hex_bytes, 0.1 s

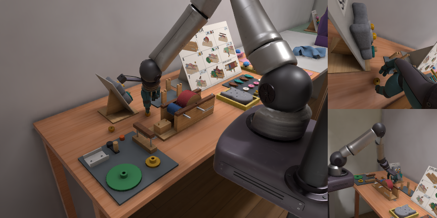R -68 520 881, 0 100 0, -9 0 100, 34, tips 15 22 125, 24 71 125, 6 71 125, -10 40 66, -21 39 59. Base. Camera 556, 0 52 86, 100 0 0

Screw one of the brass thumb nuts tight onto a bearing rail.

800803850800800800A46800800800800800800800800800800800800800800800800800800
